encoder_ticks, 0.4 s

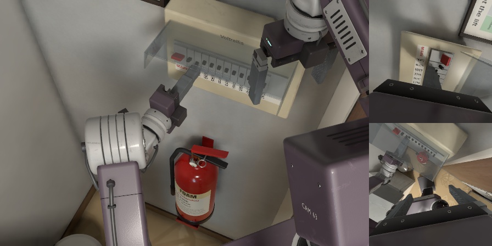R joints -5 -2 69 0 113 5, 301 -168 1616, 0 0 -100, 0 -100 0, 110. L joints -13 48 118 139 81 -81, 538 -94 1401, 60 -80 3, -2 2 100, 0. Torso joints 995. Camera -67 157 2241, 49 -18 -85, -36 -93 0
1995,2022,2837,2048,3333,2101,110,1902,2591,3392,3634,2969,1128,0,995

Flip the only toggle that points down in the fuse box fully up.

1996,2022,2837,2048,3333,2100,110,1901,2569,3395,3633,2957,1139,0,995
